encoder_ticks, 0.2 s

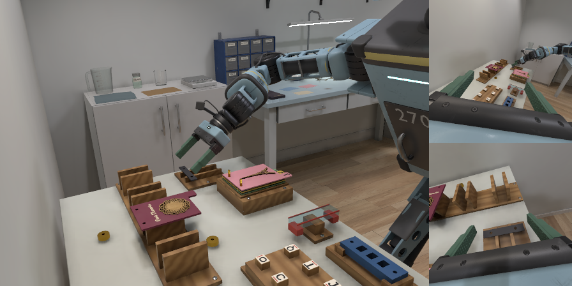R joints 100 72 -85 117 -152 49 69, 595 -359 63, 80 1 -60, 1 -100 0, 110. L joints 8 72 39 127 -41 45 -60, 433 292 285, 47 -87 -13, -88 -45 -17, 110. Torso joints 343. Base. Camera 890 516 451, -37 -86 -35, -91 42 -6
3189,2863,1085,3382,321,2610,2831,110,2135,2869,2488,3489,1581,2556,1366,110,343,0,0,2048

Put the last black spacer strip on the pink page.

3186,2859,1085,3380,316,2611,2833,110,2135,2869,2488,3489,1581,2556,1366,110,343,0,0,2048
